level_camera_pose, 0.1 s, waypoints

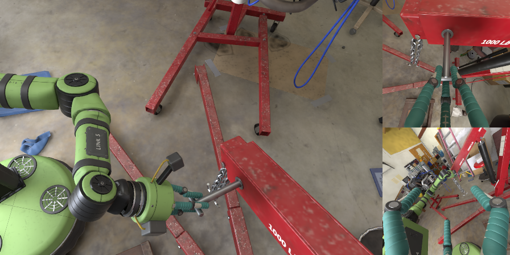R -534 381 -168, 88 7 46, 45 9 -89, 102. L 53 586 123, 81 57 8, 55 -73 -40, 20. Camera 1550, 6 88 46, 100 -7 0
R367595208588507546545509411102 L513647281581557508555427460020

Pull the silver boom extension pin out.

R366595208589507546545509411102 L511646280582557508555427460000
